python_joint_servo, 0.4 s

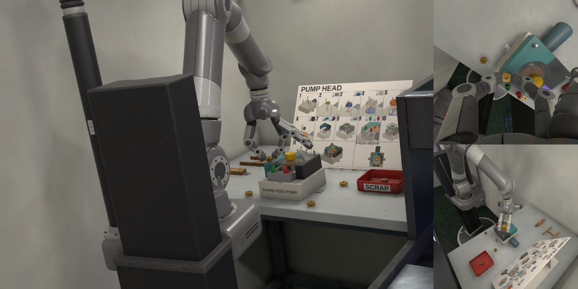R joints 9 17 17 109 -23 64 56, 546 43 130, 0 0 -100, 44 -90 -1, 17, tips 0 -19 175, 30 126 156, 0 21 176, -30 126 155. Torso joints 656. Camera -987 -660 597, 84 48 -24, 46 -87 -16
arm.servo_j([0.163, 0.292, 0.288, 1.907, -0.398, 1.123, 0.973])
arm.gripper.move(0.017)
arm.move_thumb(0.000, -0.019, 0.175)
arm.move_index(0.030, 0.126, 0.156)
arm.move_middle(0.000, 0.021, 0.176)
arm.move_ring(-0.030, 0.126, 0.155)
torso.move(0.656)

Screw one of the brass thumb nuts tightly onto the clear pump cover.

arm.servo_j([0.140, 0.292, 0.260, 1.910, -0.387, 1.115, 1.123])
arm.gripper.move(0.018)
arm.move_thumb(0.000, -0.021, 0.174)
arm.move_middle(0.000, 0.022, 0.176)
